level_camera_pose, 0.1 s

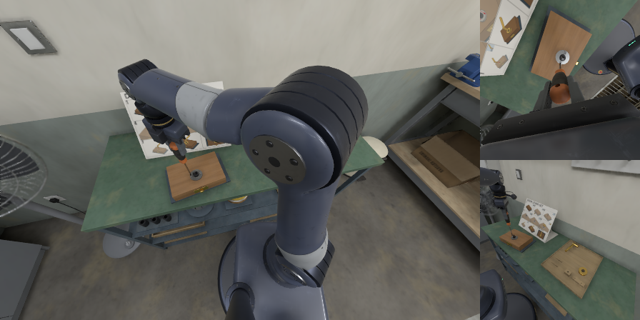R -200 405 323, 0 100 0, 91 0 -42, 31. Camera 1442, 0 82 57, 100 0 0
R450601331500600500591500458031

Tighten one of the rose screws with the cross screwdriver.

R450602331500600500591500458022
